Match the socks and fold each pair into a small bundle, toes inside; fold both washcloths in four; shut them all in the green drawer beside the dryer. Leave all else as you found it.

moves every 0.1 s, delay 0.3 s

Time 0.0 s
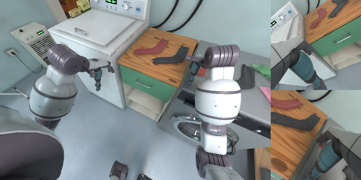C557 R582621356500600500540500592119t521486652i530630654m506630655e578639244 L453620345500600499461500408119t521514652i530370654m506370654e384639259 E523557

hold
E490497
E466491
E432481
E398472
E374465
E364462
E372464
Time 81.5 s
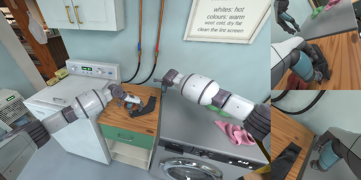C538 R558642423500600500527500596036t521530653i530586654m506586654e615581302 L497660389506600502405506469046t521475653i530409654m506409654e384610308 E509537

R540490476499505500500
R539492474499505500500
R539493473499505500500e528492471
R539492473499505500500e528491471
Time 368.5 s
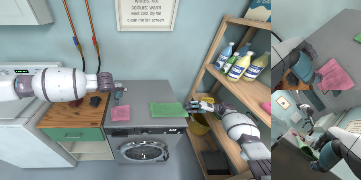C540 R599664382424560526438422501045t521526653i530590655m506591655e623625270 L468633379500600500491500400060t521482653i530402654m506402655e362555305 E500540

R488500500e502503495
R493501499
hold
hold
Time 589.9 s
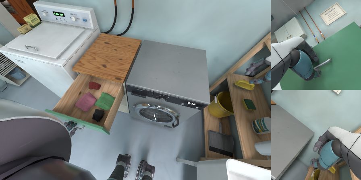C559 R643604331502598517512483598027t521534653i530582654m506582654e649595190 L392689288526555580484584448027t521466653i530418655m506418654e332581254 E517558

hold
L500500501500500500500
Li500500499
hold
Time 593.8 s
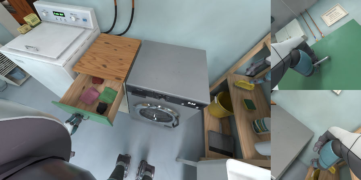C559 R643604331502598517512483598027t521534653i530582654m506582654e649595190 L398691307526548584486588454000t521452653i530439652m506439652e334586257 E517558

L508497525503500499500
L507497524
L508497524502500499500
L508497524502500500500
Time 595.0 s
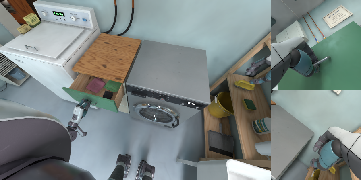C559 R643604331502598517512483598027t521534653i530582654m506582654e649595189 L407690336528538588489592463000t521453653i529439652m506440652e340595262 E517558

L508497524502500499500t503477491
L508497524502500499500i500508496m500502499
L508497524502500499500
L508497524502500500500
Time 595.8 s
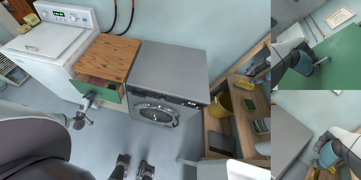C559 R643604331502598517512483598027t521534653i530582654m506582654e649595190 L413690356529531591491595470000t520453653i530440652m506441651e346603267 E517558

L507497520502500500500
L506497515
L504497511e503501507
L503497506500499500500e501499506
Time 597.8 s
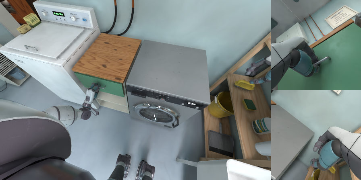C559 R643604331502598517512483598027t521534653i530582654m506582654e649595189 L419690374529526592493597475000t520452653i530440652m506441651e354611273 E517558

hold
hold
hold
L501497500
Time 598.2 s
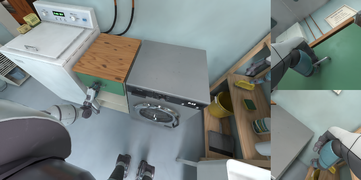C559 R643604331502599517512483598027t521534653i530582654m506582654e649595189 L419690376528526592493597475000t520452653i530440652m506441651e355612274 E517558

L501497501
L501496502
hold
L501497502
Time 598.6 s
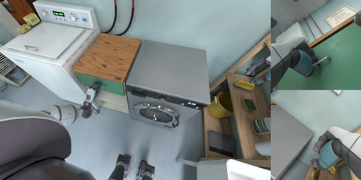C559 R643604331502598517512483598027t521534653i530582654m506582654e649595189 L419690376529526592493597475000t520452652i530440652m506441651e355612274 E517558

hold
hold
hold
L501497500t504478492i499507497
L501497499t503488496i500498500m500493502
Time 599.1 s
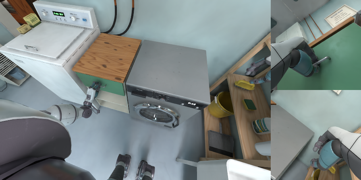C559 R643604331502598517512483598027t521534653i530582654m506582654e649595189 L420690377529526592493597475000t520452652i530440652m506441651e355612274 E517558

L500497499t502507500i500489502m499480504
L500498499t501520501i500474503m499474503
L500499498t501522501i500478502m500481501
Li500480502m501485501
L500501501t500506500i500481501m501485501
L500501501i500482501m501487501
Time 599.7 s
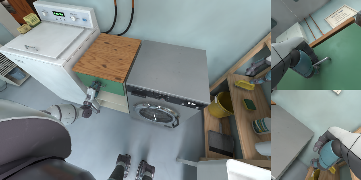C559 R643604331502598517512483598027t521534653i530582654m506582654e649595190 L419690377529525592493597476009t521459653i530432652m505428653e355612274 E517558

L500501501t500499500i500482502m500488502
L500500501i500485502
L500500501
L500500502m500497502
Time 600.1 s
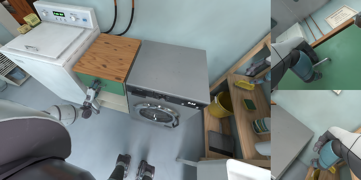C559 R643604331502598517512483598027t521534653i530582654m506582654e649595190 L419690375529526592493597476041t521474653i530414653m506410653e354611274 E517558

L499501502m500499501
L499501501i500493501m500500501
L499500501m499501501
Li500496502m499502501
L500501500i500497501m499503500
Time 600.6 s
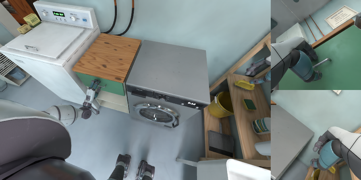C559 R643604331502598517512483598027t521534653i530582654m506582654e649595190 L419689375529525592493597476047t521474654i530406654m506405655e354611274 E517558

L500501500i500498501m500503500
L500501500i500499500m500503499
Li501500500
Li500501500
Li500502500
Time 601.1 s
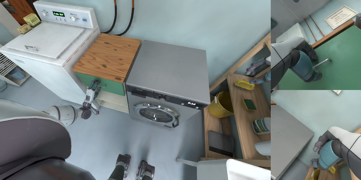C559 R643604331502598517512483598027t521534653i530582654m506582654e649595190 L419689374529525592493597476046t521474654i530406655m505409655e354611273 E517558

Li500503500
L499500496i500503500
L497498488
L493495478i500502500
L490491470499501500500
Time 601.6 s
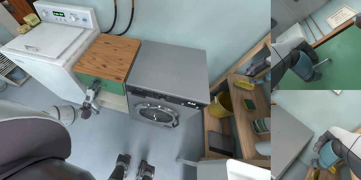C559 R643604331502598517512483598027t521534653i530582654m506582654e649595190 L419689374528526592493597475044t521474654i530408655m505410655e353611273 E517558

L487487465496501501500e478472492
L485484465493500502500e473461495
L483482467490500503500
L481482469489500504500
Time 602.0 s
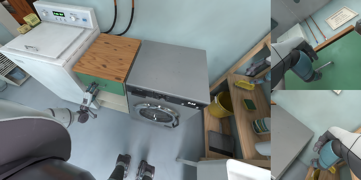C559 R643604331502598517512483598027t521534653i530582654m506582654e649595190 L416687365529527592492596474043t521474654i530411655m505410655e349607270 E517558

L481481474490501503500
L484486479492501503500
L490491487495500501500
L496495495498500501500
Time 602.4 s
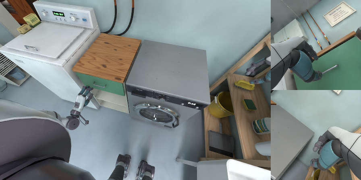C559 R643604331502598517512483598027t521534653i530582654m506582654e649595190 L408680351527541587488591461043t521474654i530411655m505410655e338589268 E517558

hold
hold
hold
Rt500498500i500502500m500502500 L499499499t500501500i500499500
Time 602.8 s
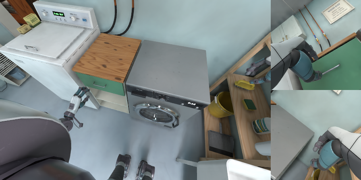C559 R643604331502598517512483598027t521534653i530582654m506582654e649595190 L405677347526547584486588455043t521474654i530411655m505410655e334578269 E517558

Rt500494500i500505500m500506500 L498498497t500504500i500496500m500496500
Rt500491500i500509500m500509500 L497497495499500500500t500508500i500492500m500493500
Rt500489500i500511500m500511500 L497496494t500510500i500490500m500490500
Rt500489500i500511500m500511500 L496495494498500500500t500511500i500489500m500489500
Rt500489500i500511500m500511500 L496495493t500512500i500489500m500489500
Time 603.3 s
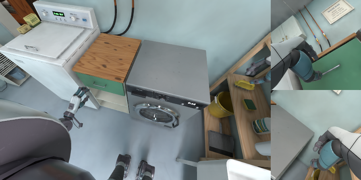C559 R643604331502598517512483598031t521533653i530583654m506584654e649595190 L405677346526547584486588455045t521475654i530410655m505409655e334578269 E517558

Rt500488500i500511500m500511500 L496494493498500501500t500512500i500489500m500489500
Rt500488500i500511500m500511500 L496495492t500510499i500490499m500490499
Rt500488500i500511500m500511500 L496495492498500501500
Rt500490500i500509500m500509500 L496495492t500503500
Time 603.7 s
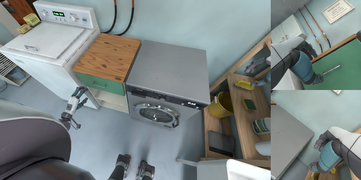C559 R643604331502598517512483598057t521520653i530597654m506597655e649595190 L403675344526549583486587453070t521487654i530397655m505397655e333574269 E517558

Rm500506500 L496494493498500500500
L496495493
L496495492498500500500
L495495492
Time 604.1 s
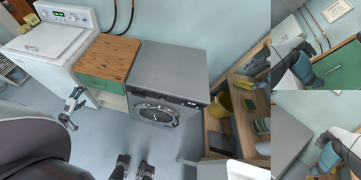C559 R643604331502598517512483598085t521506653i530610655m506610655e649595190 L401673340525551582485586451089t521497653i530387654m505387654e331569269 E517558

L496494492499500501500
L496494492499500501500
L496495493498500501500
L496496494
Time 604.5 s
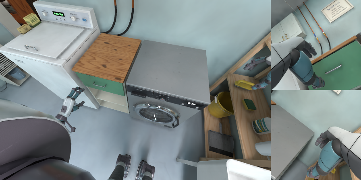C559 R643604331502598517512483598090t521502653i530613654m506613655e649595190 L400671337525553581485585449090t521497653i530387654m505387654e330565270 E517558

L498497495
L498497496499500500500
hold
hold
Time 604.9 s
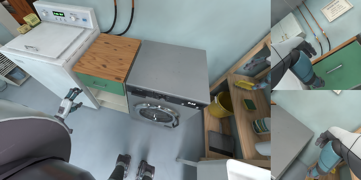C559 R643604331502598517512483598090t521502653i530613654m506613655e649595190 L398669334525555580484583447090t521497653i530387654m505387654e330561270 E517558

hold
hold
hold
hold
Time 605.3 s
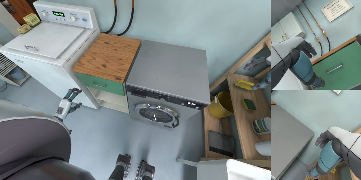C559 R643604331502598517512483598090t521502653i530613654m506613655e649595190 L397668333525556579484583446090t521497653i530387654m505387654e330560271 E517558

hold
hold
hold
hold
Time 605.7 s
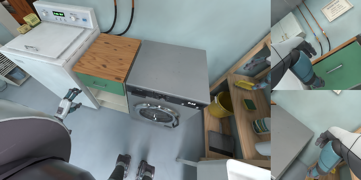C559 R643604331502598517512483598090t521502653i530613654m506613655e649595190 L398668333525556579484583446090t521497653i530387654m505387654e330560271 E517558

hold
hold
hold
hold
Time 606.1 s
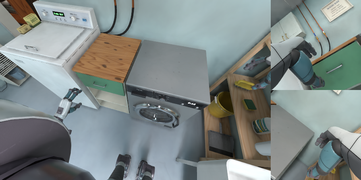C559 R643604331502598517512483598090t521502653i530613654m506613655e649595190 L397668333525556579484583446090t521497653i530387654m505387654e330560271 E517558

done
